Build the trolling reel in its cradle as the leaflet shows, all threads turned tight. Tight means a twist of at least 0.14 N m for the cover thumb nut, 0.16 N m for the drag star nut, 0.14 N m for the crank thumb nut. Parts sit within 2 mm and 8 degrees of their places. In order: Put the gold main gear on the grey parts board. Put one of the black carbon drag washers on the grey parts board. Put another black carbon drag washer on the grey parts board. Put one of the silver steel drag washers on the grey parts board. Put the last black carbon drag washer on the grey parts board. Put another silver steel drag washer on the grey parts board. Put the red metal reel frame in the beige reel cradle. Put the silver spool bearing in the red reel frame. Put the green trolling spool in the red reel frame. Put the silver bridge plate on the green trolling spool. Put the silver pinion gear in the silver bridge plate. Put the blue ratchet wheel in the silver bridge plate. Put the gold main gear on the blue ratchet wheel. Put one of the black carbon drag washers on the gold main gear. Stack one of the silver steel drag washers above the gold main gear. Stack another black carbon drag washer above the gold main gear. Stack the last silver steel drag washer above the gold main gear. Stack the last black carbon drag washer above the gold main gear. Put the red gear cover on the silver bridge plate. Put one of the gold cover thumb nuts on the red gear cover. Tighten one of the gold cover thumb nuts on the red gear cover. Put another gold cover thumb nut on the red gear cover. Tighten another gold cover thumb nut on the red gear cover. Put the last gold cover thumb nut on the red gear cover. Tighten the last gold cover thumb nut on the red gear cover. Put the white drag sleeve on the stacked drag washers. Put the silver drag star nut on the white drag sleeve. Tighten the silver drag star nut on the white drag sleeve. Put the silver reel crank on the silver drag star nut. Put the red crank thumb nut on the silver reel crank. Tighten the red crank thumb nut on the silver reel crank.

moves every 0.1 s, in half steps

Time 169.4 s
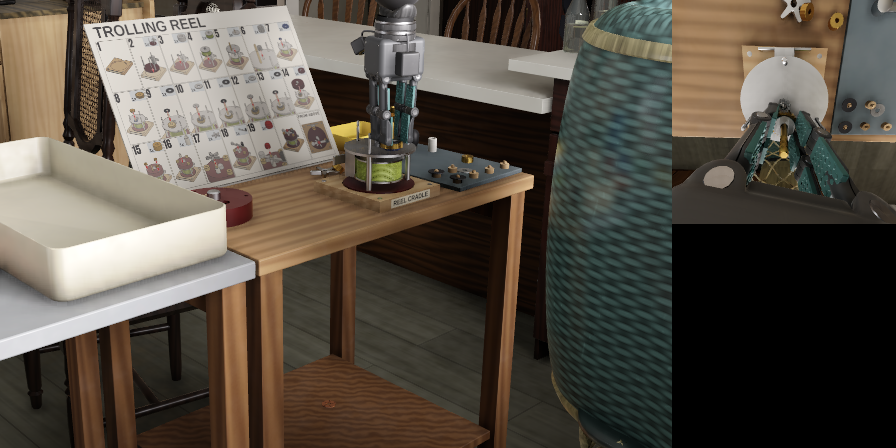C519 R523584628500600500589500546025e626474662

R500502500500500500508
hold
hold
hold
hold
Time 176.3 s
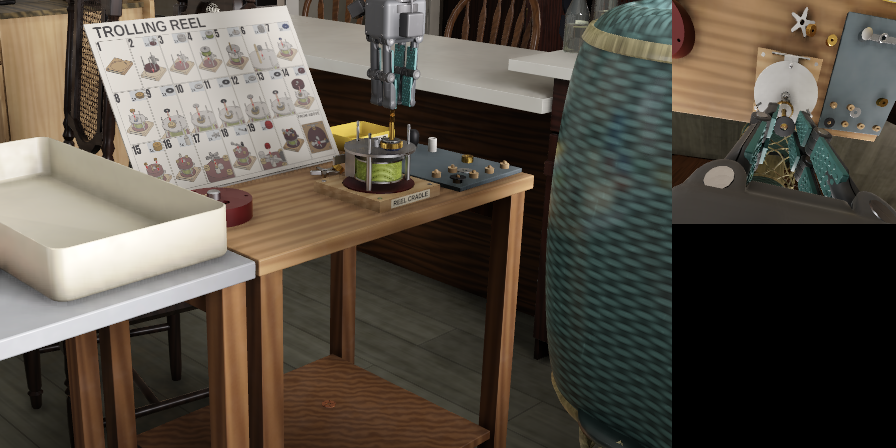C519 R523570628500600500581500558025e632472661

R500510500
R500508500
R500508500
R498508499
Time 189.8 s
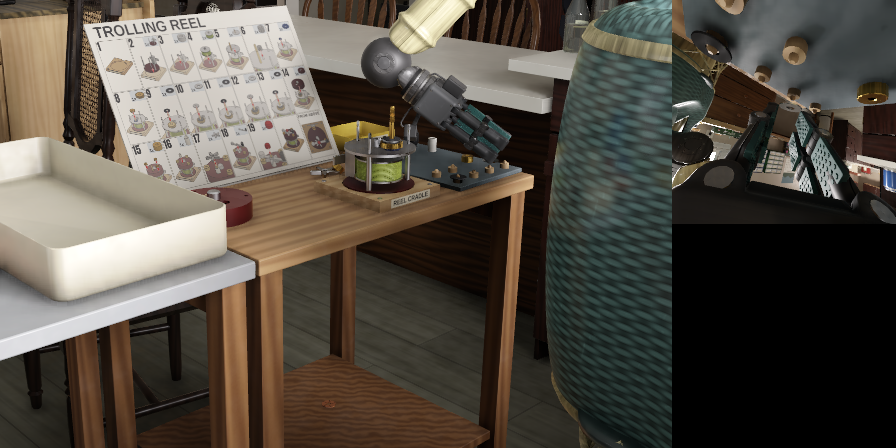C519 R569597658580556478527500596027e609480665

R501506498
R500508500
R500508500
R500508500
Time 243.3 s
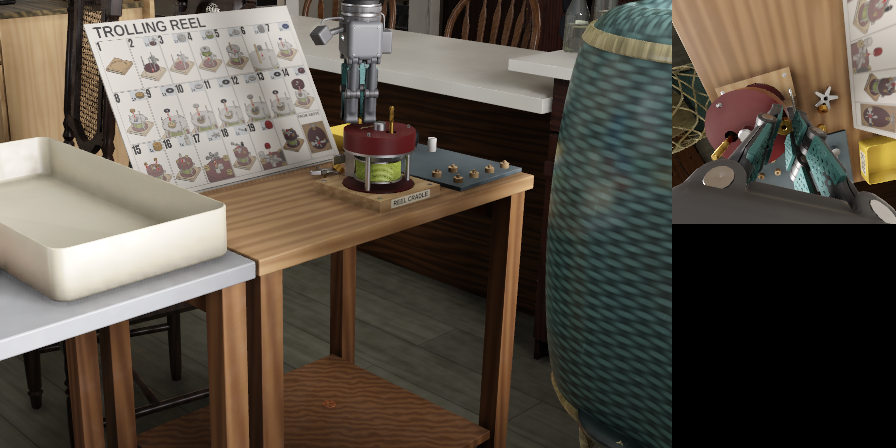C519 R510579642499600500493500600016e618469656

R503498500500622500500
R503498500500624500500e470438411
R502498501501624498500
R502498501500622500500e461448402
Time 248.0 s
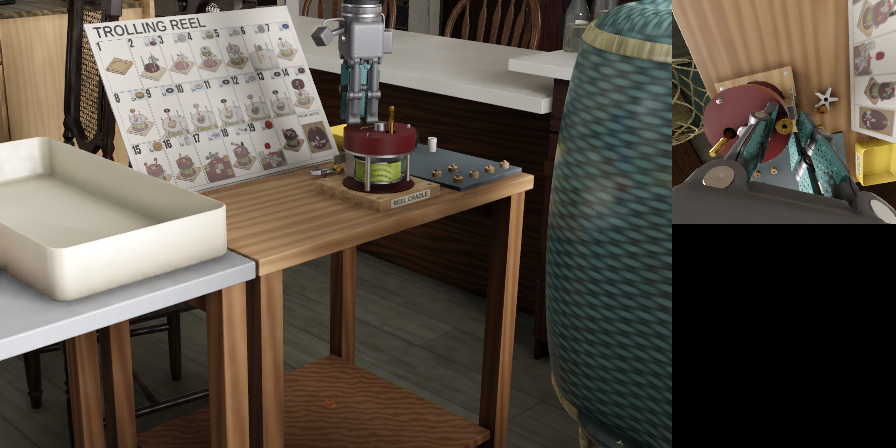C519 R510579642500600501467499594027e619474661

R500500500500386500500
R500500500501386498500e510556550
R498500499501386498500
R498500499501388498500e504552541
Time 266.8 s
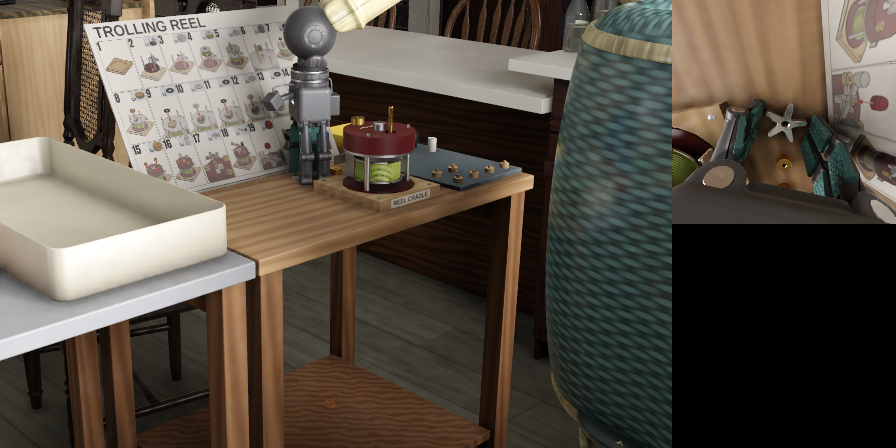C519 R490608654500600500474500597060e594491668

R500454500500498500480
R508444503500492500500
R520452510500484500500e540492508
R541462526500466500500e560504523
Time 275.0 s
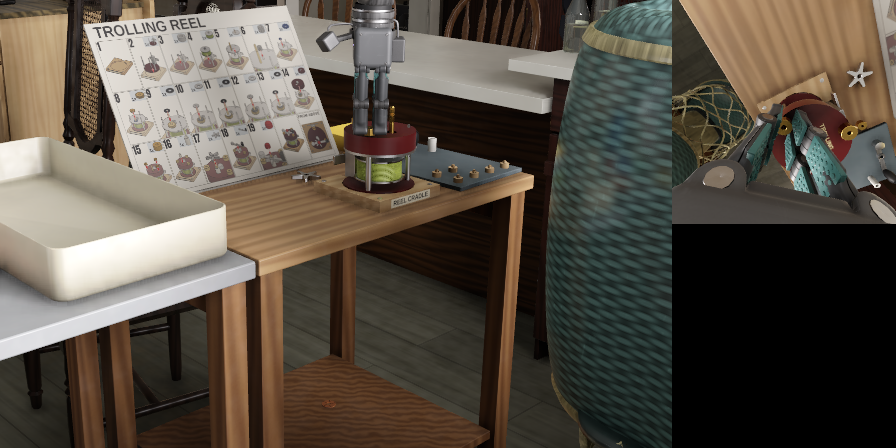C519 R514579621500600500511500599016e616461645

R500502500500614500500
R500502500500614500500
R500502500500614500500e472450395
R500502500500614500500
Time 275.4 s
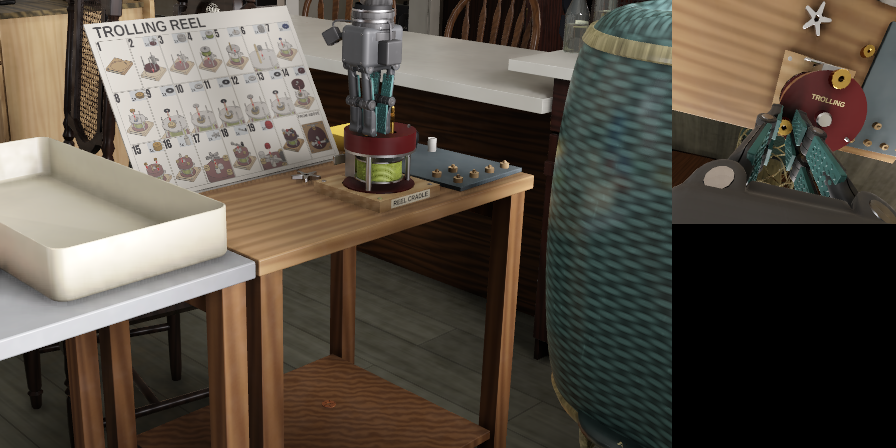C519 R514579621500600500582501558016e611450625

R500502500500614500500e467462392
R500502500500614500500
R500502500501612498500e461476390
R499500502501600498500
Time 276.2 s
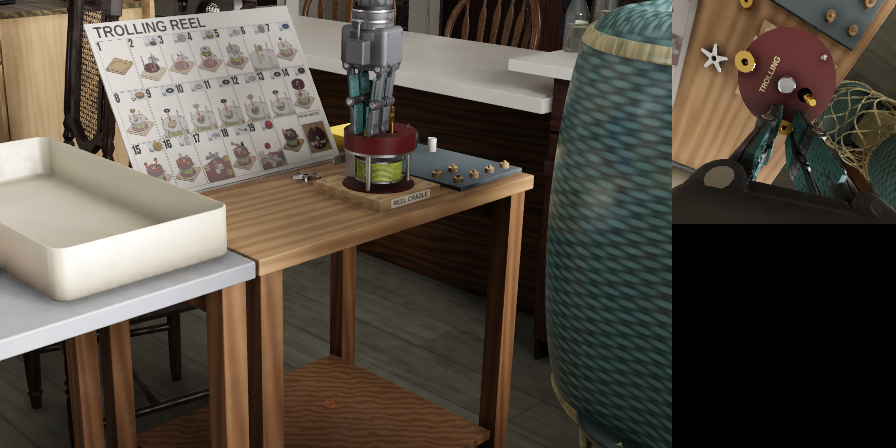C519 R513579621500600500582500442016e600442591

R500500500501464498511
R500500500501428498500e525506569
R502500501500402500500
R503500500500388500500e539522610
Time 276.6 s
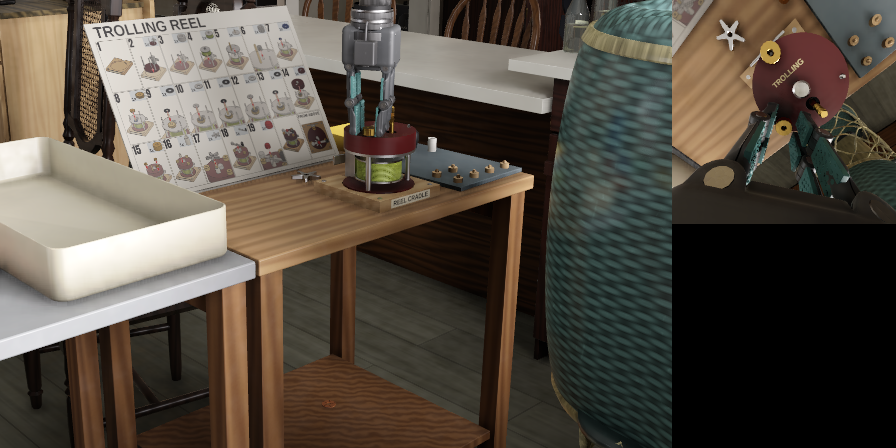C519 R514579621500600500599500483027e604444603

R500500497500380500500
R500500497501380498500e534538614
R500500500500380500500
R500500500500382500500
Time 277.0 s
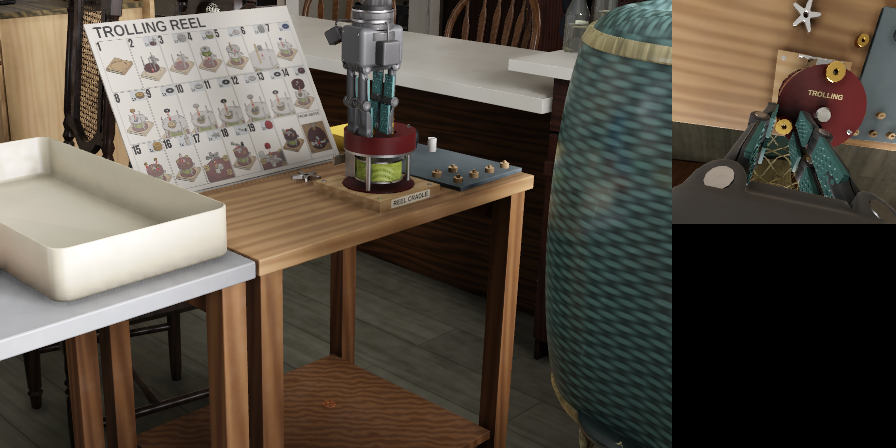C519 R514579621500600500575500566027e612451628

R500500500500382500500e522556603
R500500497501382498500
R500500500500380500500e516564595
R500500500500380500500
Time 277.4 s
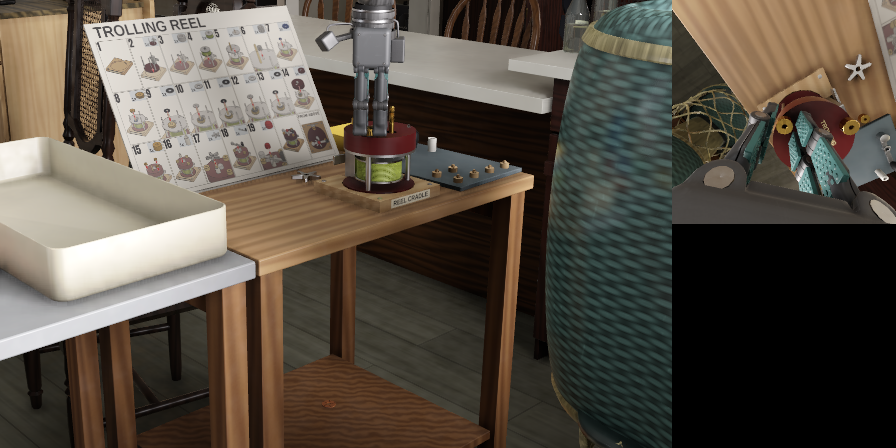C519 R514579621500600500497500600027e616463648

R500502500500380500500e509566580
R498500499501382498500
R498500499501384498500e501564564
R498500499500386500500
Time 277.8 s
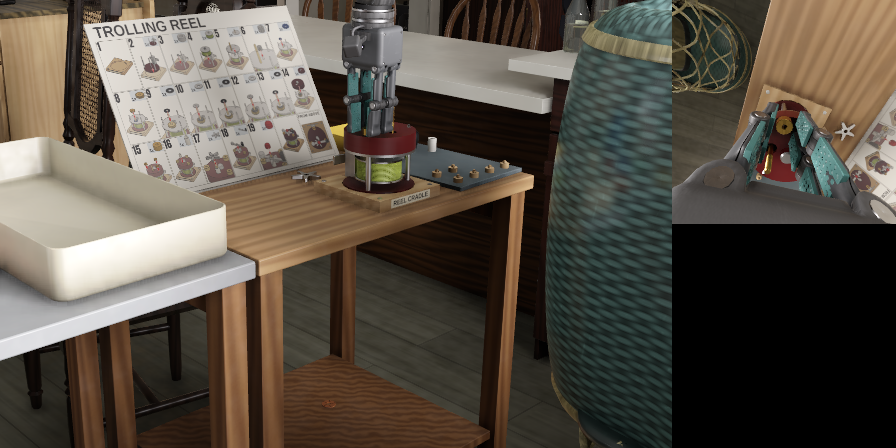C519 R514579621500600501421500561027e617477663

R500502500500386500500
R498500499501386498500e498556546
R498498499501388498500
R498500499498390499500
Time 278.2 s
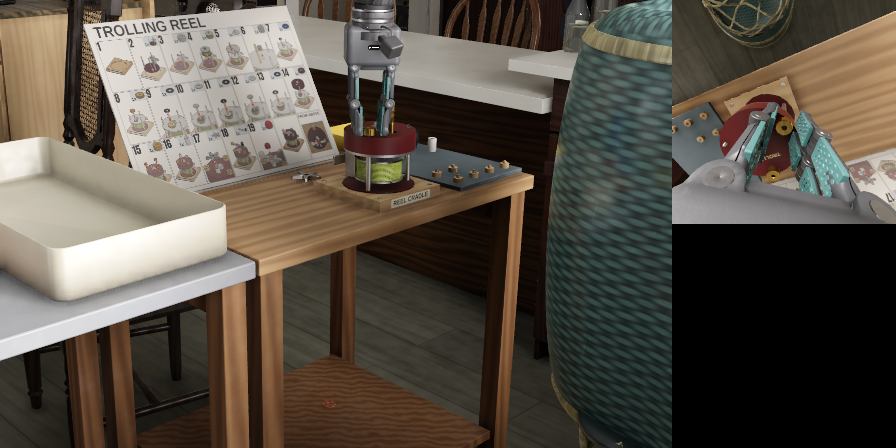C519 R514579621500600501402500482027e617489673

R498500499498398499500e496546532
R500500497500408500481
R498500499500434500500
R500500500500468500500
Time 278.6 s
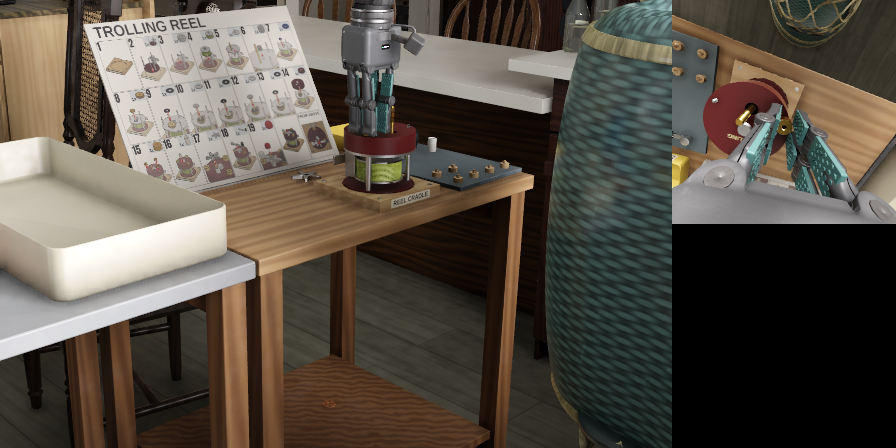C519 R514579621500600500433500426017e616497678

R500500500500512500500e500500500
R500500500500554500500
R500500500500584500500e504466478
R500500500500600500500
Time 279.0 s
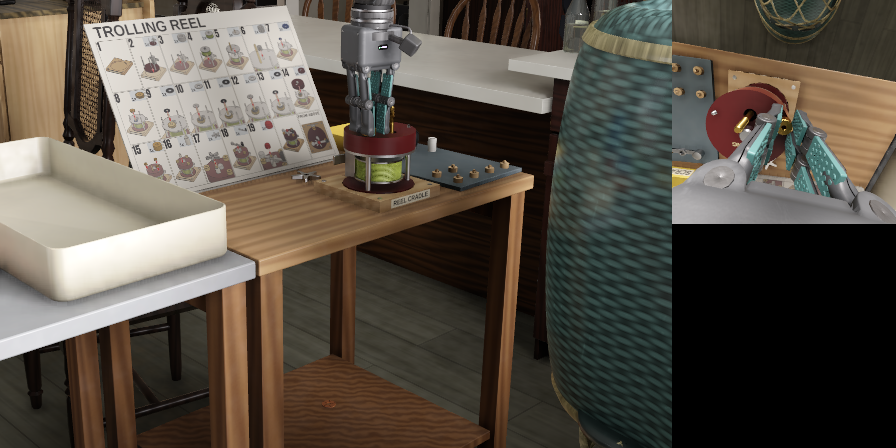C519 R514579621500600500413500450016e617493676

R500500500500608500500e503452467
R500500500500612500500
R502500501500612500500e503448460
R503500500500612500500
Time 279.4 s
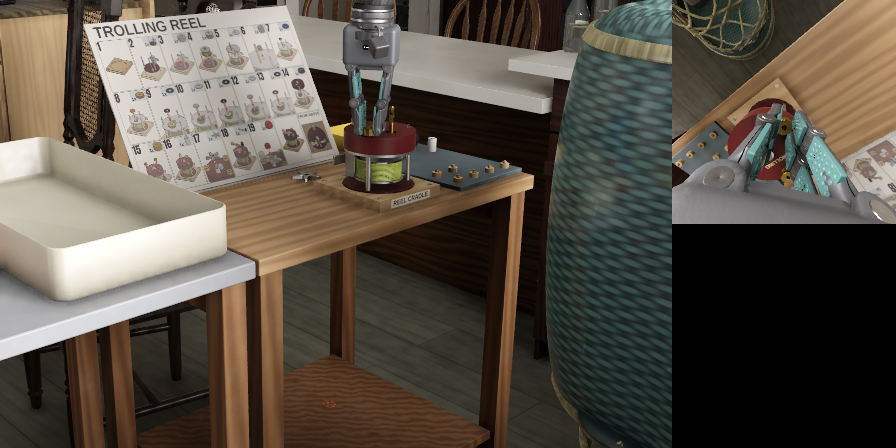C519 R514579621500600499404500529016e618483669

R503500500500614500500e500442447
R503500500501618498500e496440442
R501500498501620498500
R500500500500620500500e491436426
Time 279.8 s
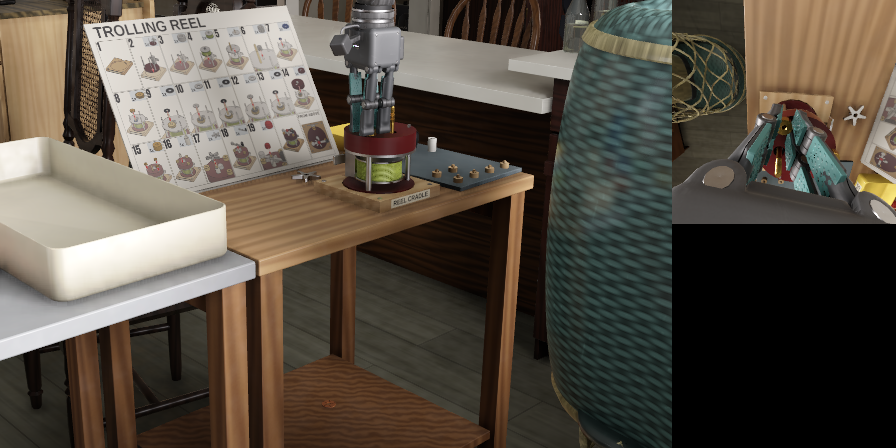C519 R514579621500600500460500592016e617470656

R500500500500620500500
R500500500500620500500e487438415
R500500500500620500500
R500500500500620500500e478442400
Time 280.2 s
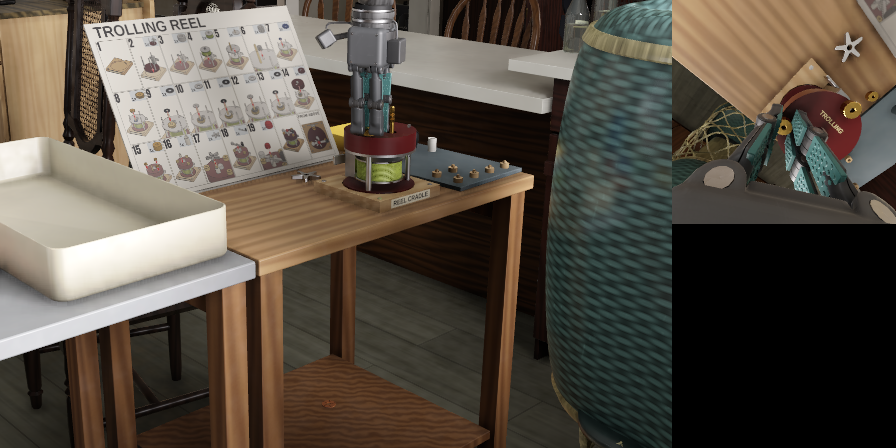C519 R514579621500600499546501589016e615457639

R500500500501618498500
R500500500501620498500e471452387
R500500500501620498500
R500500500501620498500e464464382
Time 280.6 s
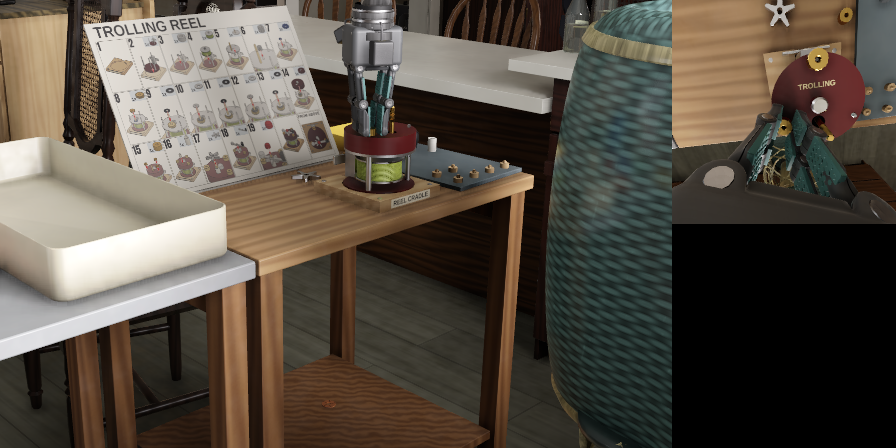C519 R514579621500600499598500521016e609447616

R500498500503618500500
R499498502503618500500e455476380
R499498502502620501500
R500498503500620500500
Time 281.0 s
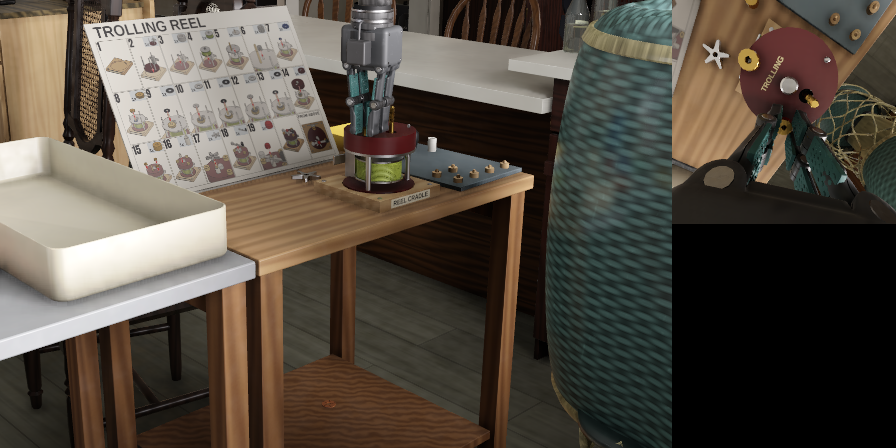C519 R513579621500600499578500437016e600442592

R500498503502614501500e453502386
R499500502503602500500e469504426
R500500500503580500500
R502498501500542500500e487502470
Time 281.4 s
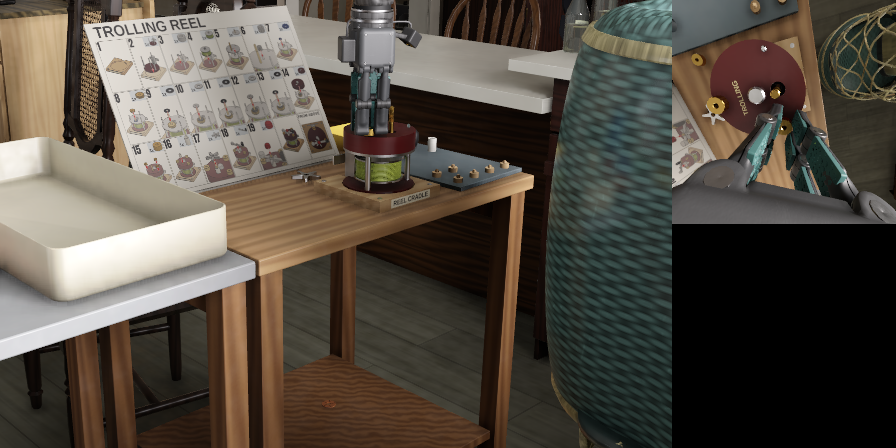C519 R513579621500600499515499401016e593442575

R502500501
hold
hold
R500500500500500500500
hold
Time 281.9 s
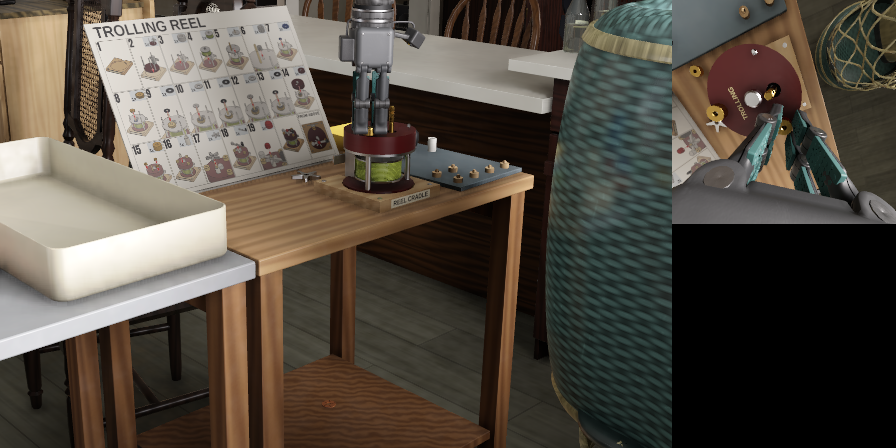C519 R513579621500600499508499400016e592443574

hold
hold
R500500500500500500500
hold
hold
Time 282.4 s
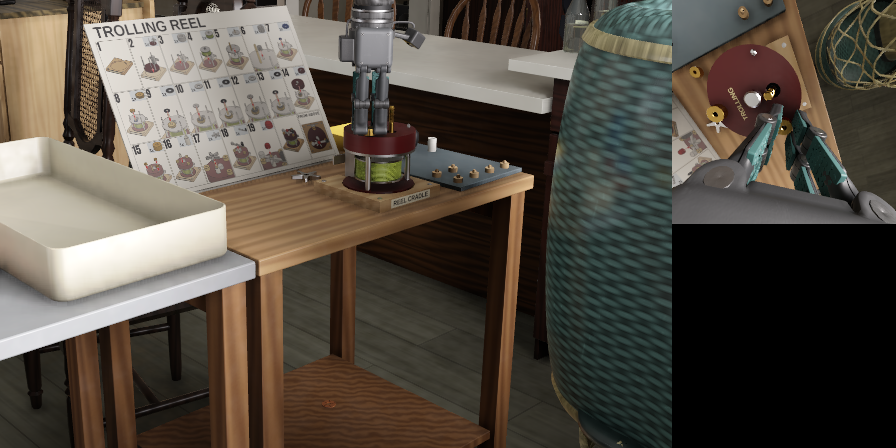C519 R513579621500600500507500400016e592443573

hold
R502500501501464498511
R502500501501428498500
R502498501500404500500e542494593
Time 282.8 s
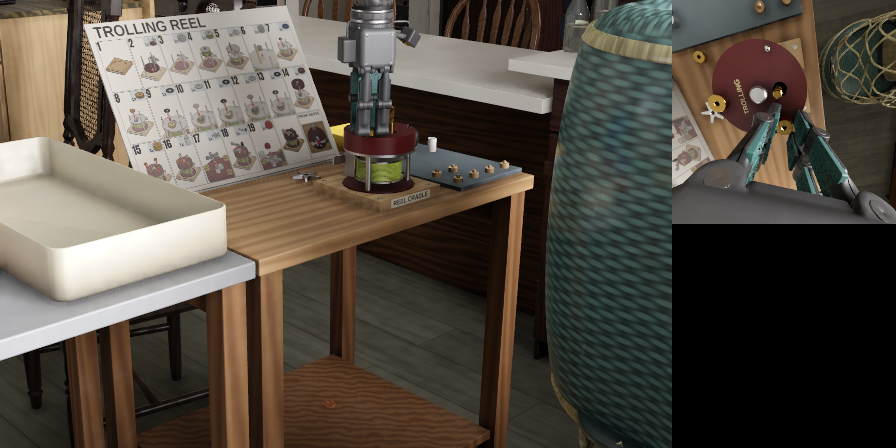C519 R513579621500600500532500405027e594442579

R501500498500392500500
R500500497500386500500e545506612
R500500497501386498500
R500500500501386498500e541522614
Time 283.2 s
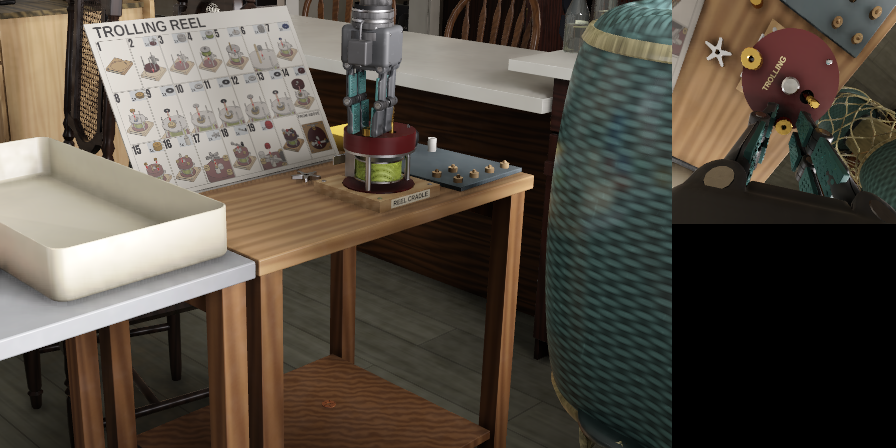C519 R513579621500600500591500459027e604443601

R501500498501386498500
R500500500498388499500
R500500500498388499500e531540611
R501502498500388500500
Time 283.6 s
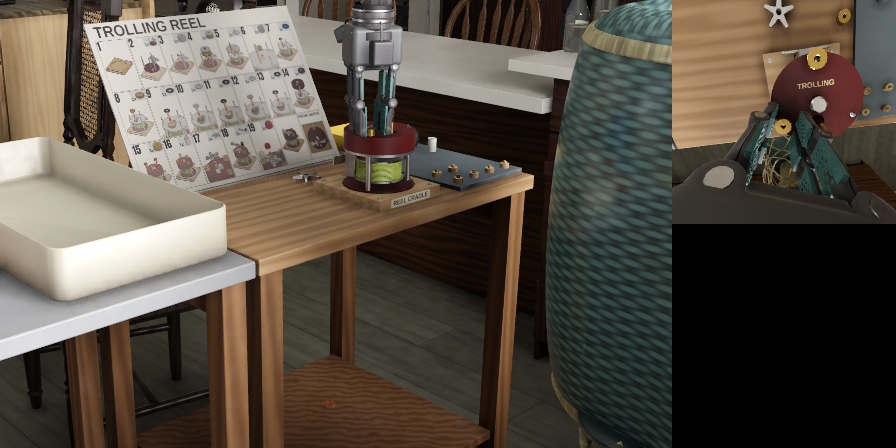C519 R514579621500600500591500541027e611450625

R501502498500386500500e524552604
R500500497501386498500
R497500500501386498500e515560592
R498500499500386500500
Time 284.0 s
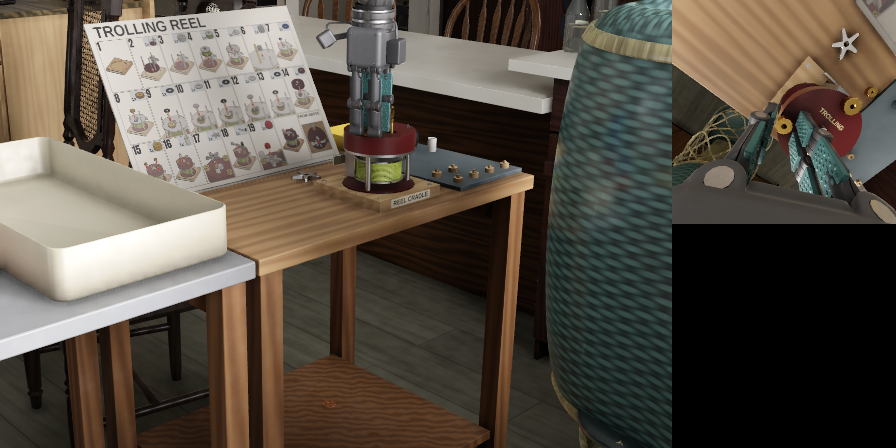C519 R514579621500600501530500595027e615461645

R500500500498386499500e511564581
R501500498501386498500
R500502500501388498500e505560566
R500502500500388500500
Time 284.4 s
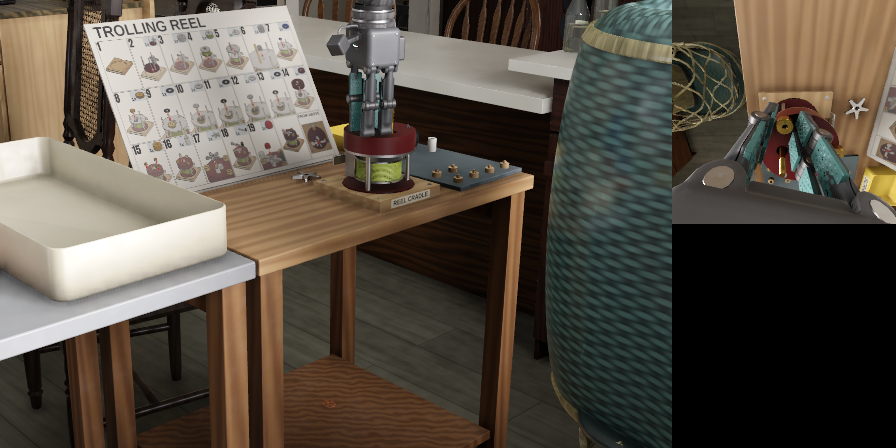C519 R514579621500600501449500586027e617474661

R499502502500386500500e502562557
R498500499500386500500
R500500497501386498500e497554543
R500500497501388498500
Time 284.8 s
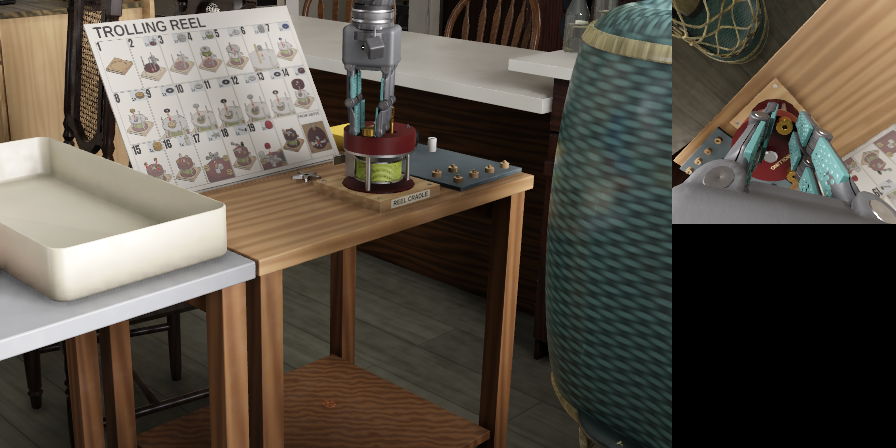C519 R514579621500600500402500518027e617486672

R498502499500392500500e495552536
R498500499500402500500
R500500500501418498481
R500500500500448500500
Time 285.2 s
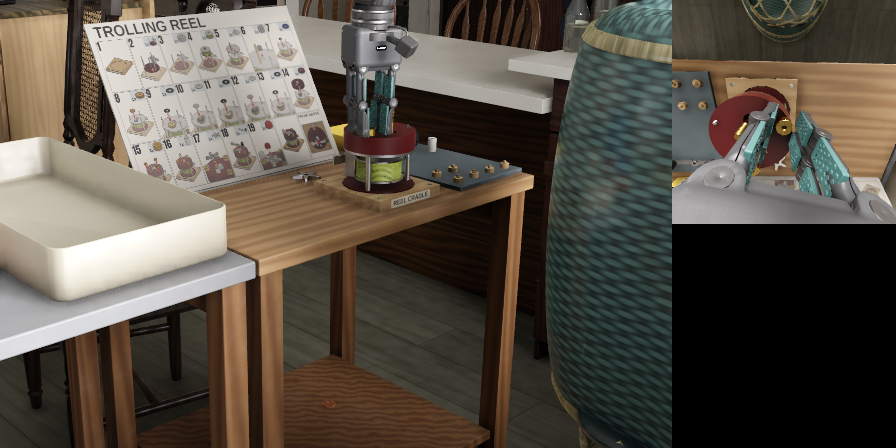C519 R514579621500600500414500449025e616495678

hold
R500500500500524500500e500496497
R500500500500564500500
R500500500500590500500e504464475
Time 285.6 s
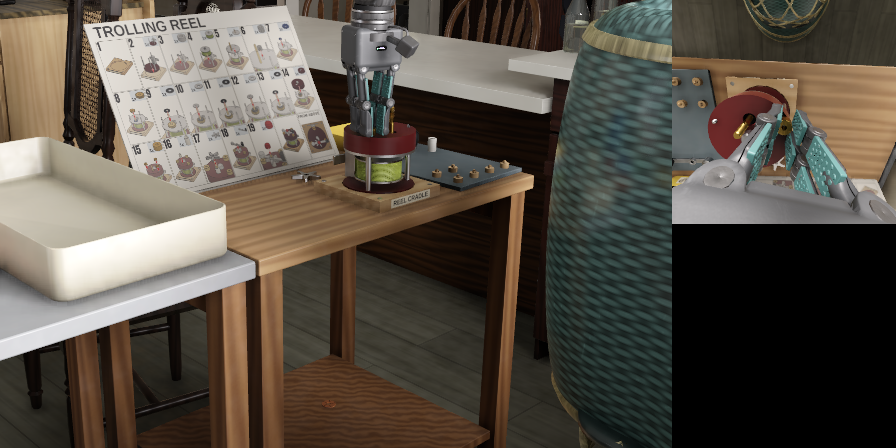C519 R514579621500600500408500460016e617494677

R501500498500604500500
R501500498500610500500e504450465
R501500498500612500500
R501500498500614500500e503446457
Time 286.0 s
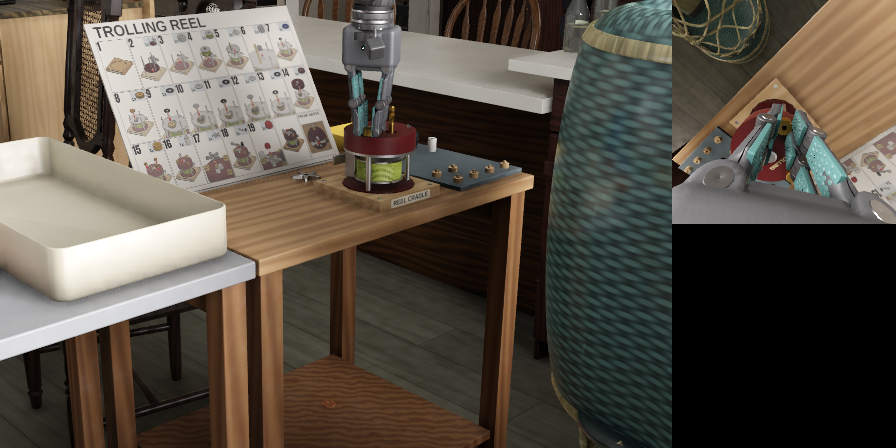C519 R514579621500600500407500537016e617484670

R503500500500614500500
R503500500500614500500e498442446
R501500498500618500500
R500500500500620500500e492436431
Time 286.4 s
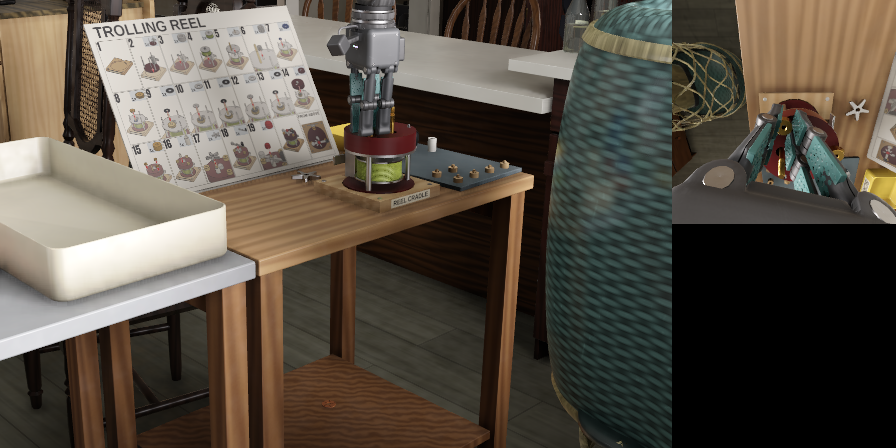C519 R514579621500600500467500594016e617472658

R500500500500620500500
R500500500500620500500e487438417
R500500500501620498500
R500500500501620498500e478440403
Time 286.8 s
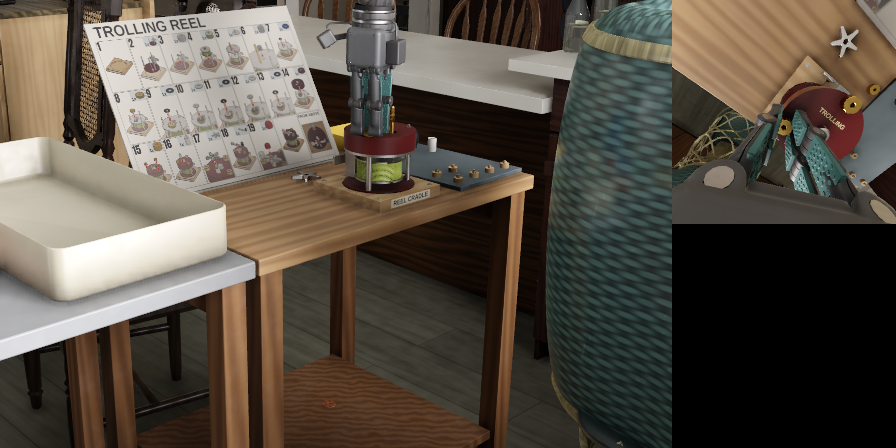C519 R514579621500600499553501585016e615459641

R500500500501620498500
R500500500500620500500e472448391
R500500500501620498500
R500500500501618498500e466460383
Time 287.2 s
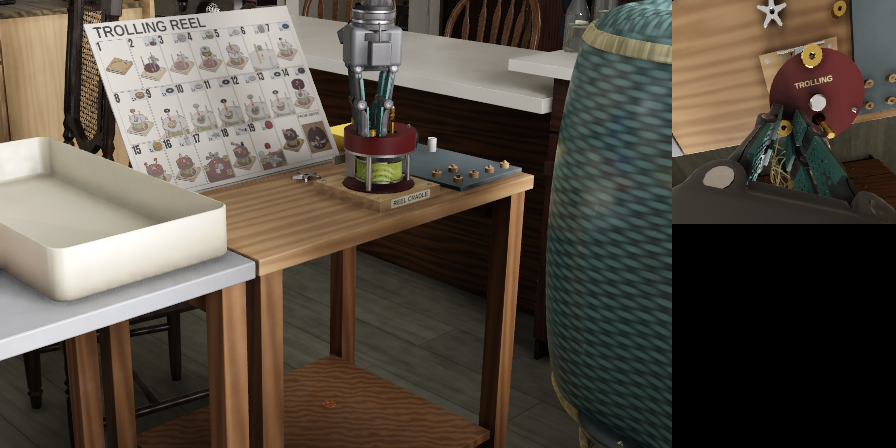C519 R514579621500600499599500512016e609448619

R500500500503618500500
R499498502503620500500e458474380
R499498502501620498500
R500498503500618500500
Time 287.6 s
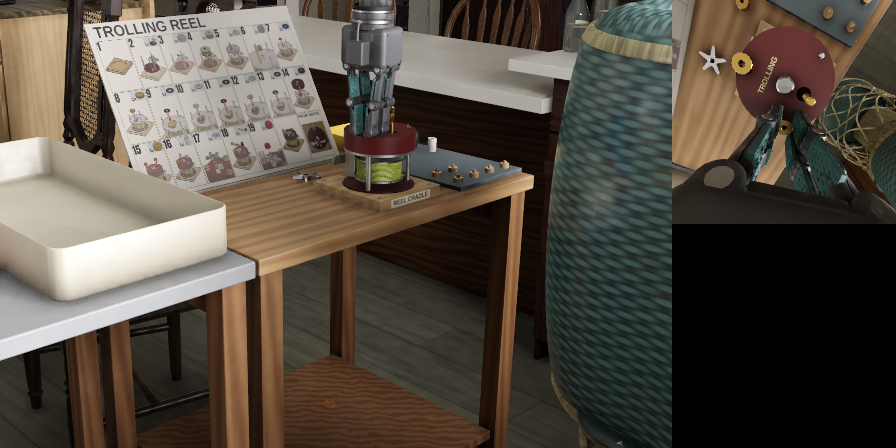C519 R513579621500600499572500431016e601442595

R502498501500620500500e451498380
R502500501503612500500
R499500502503596500500e462508415
R500498503501568498500e484504465
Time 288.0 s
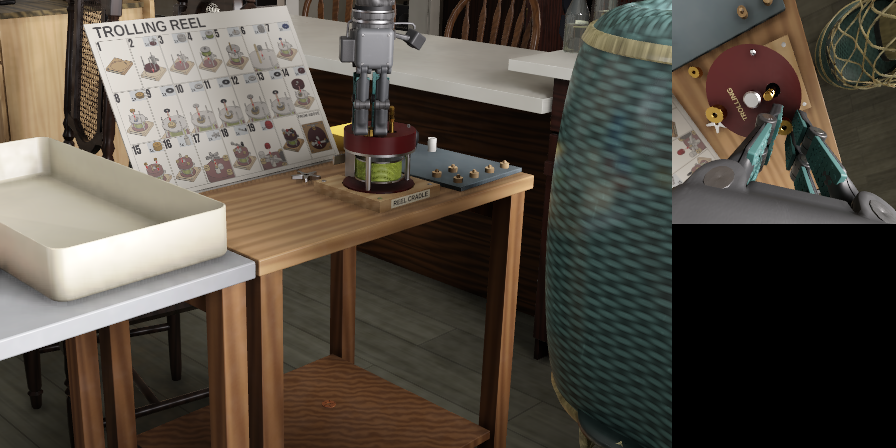C519 R513579621499600499499499400016e592443574

R500498503501532498500
hold
R502500501
hold
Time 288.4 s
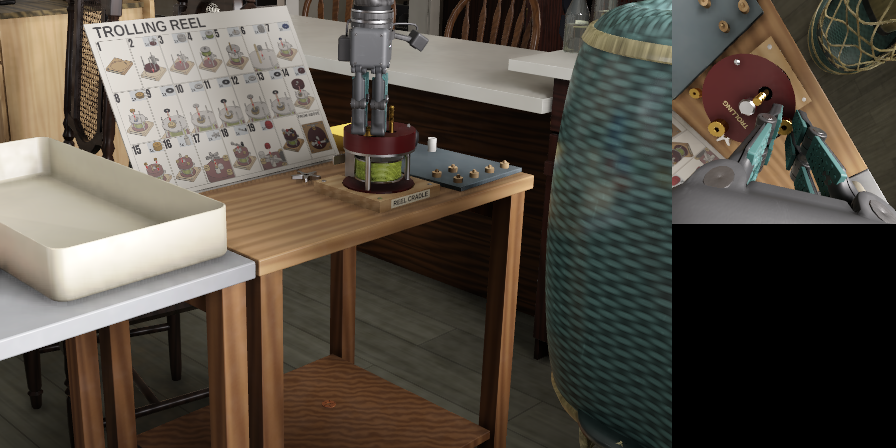C519 R513579621500600499485499401016e591443573

R500500500500500500500
hold
R500500500
hold
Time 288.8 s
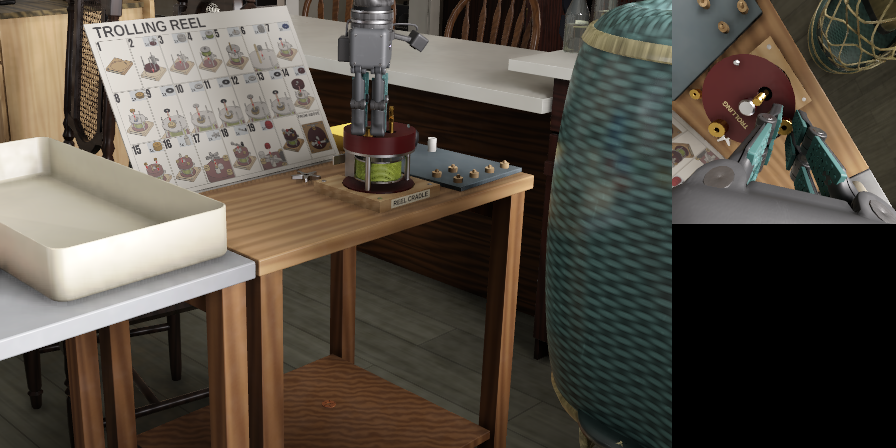C519 R513580621500600500484500401016e591443572

hold
R502500501501462498511
R502500501503424500500
R502500501500400500500e544494594
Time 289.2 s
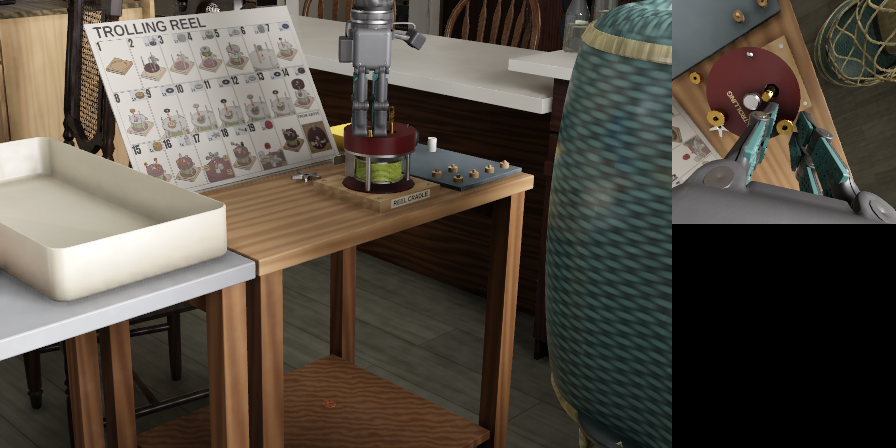C519 R513579621500600500510500401027e594442578

R501500498500388500500e548500612
R500500497501382498500e547506616
R500500497501382498500
R501500498501382498500e540522616
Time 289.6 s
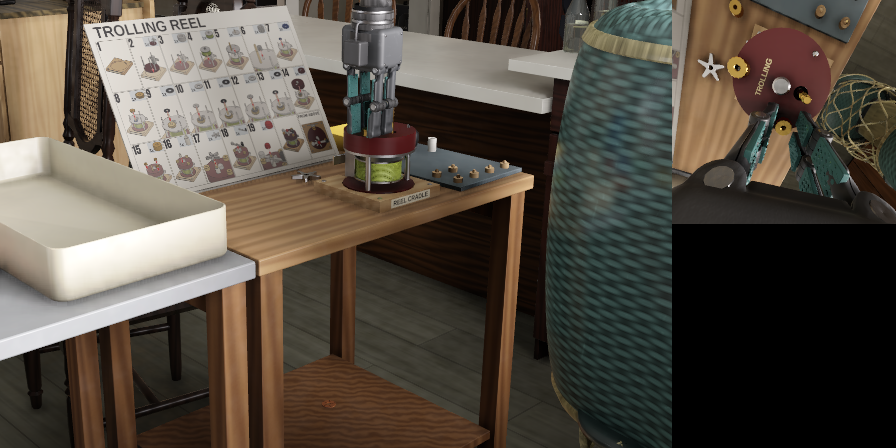C519 R514579621500600500581500442027e604443602

R501500498500382500500
R500500500498382499500
R500500500500382497500e529544613
R498500499501382498500
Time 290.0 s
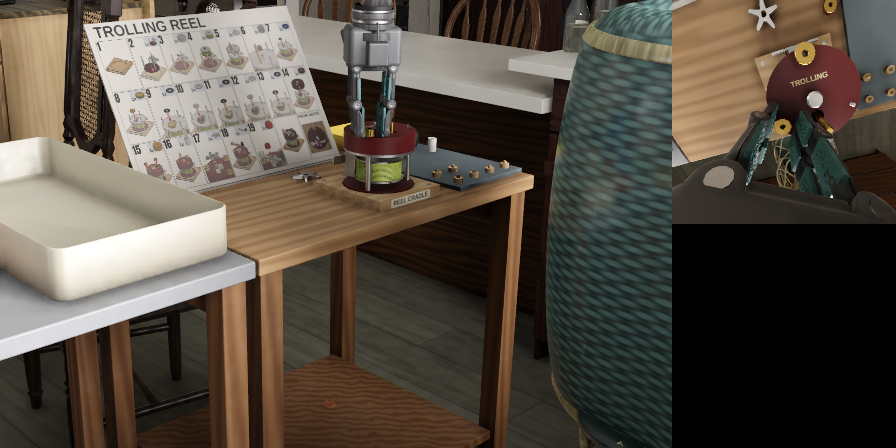C519 R514579621500600500596500526027e611451626

R501500498500382500500e524554607
R501500498500382500500
R500502500500382500500e517564596
R500502500501382498500
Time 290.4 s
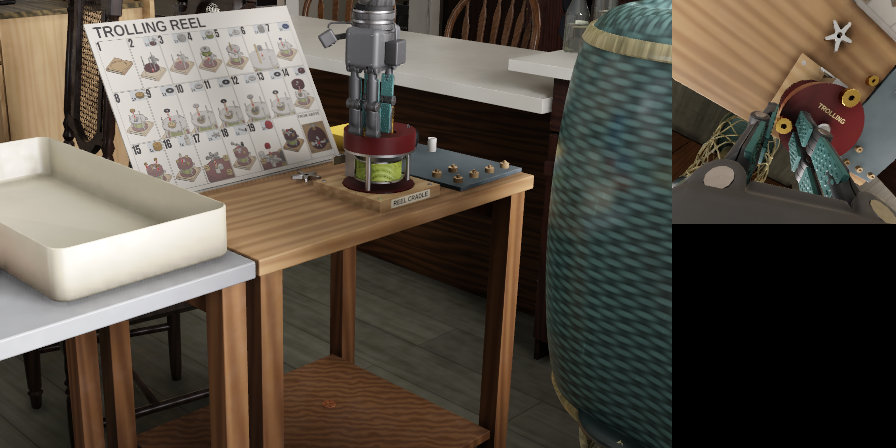C519 R514579621499600500541500591027e616463647

R500500500501382498500e509566580
R501500498500382497500
R500502500498382499500e505564566
R498500499500382500500
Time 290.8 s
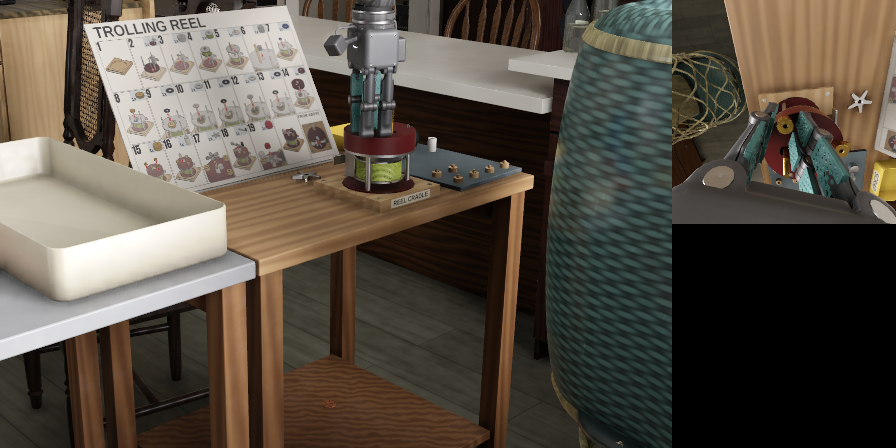C519 R514579621500600500456500590027e617476663

R498500499500386500500e501558551
R498500499501386498500
R500502500501386498500e497556543
R500500500500390500500
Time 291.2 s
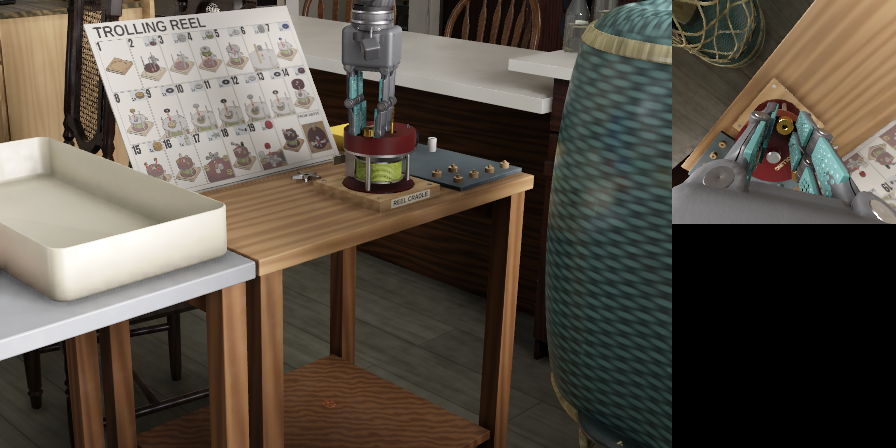C519 R514579621500600500404500526027e617488673

R498500499500392500500e498550536
R498500499500398500500
R498500499500408500481e495540524
R501500498500434500500
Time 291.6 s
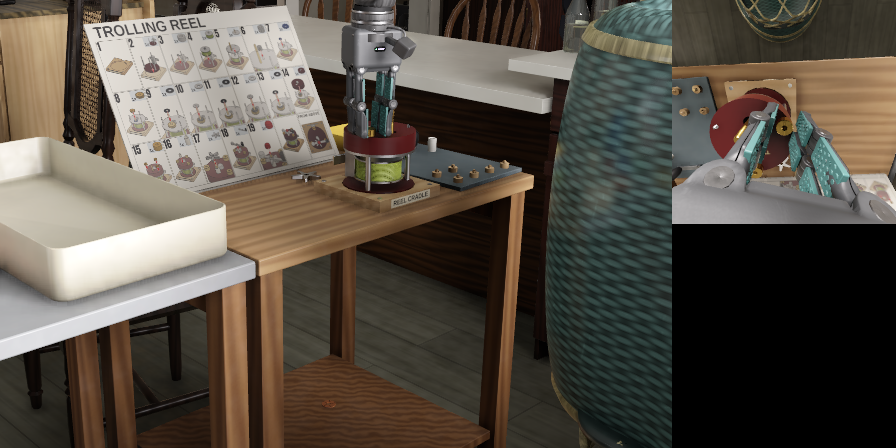C519 R514579621500600500412500453025e617497679

R500500500500468500500
R500500500501512498500
R500500500500554500500e500480487
R500500500500584500500
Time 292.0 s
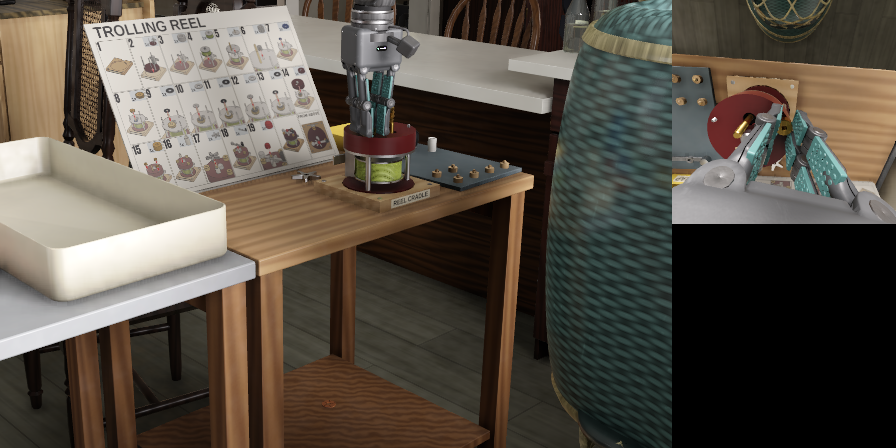C519 R514579621500600500410500457016e617497679

R500500500500600500500e502458474
R502500501500610500500
R503500500500612500500e504450465
R503500500500614500500
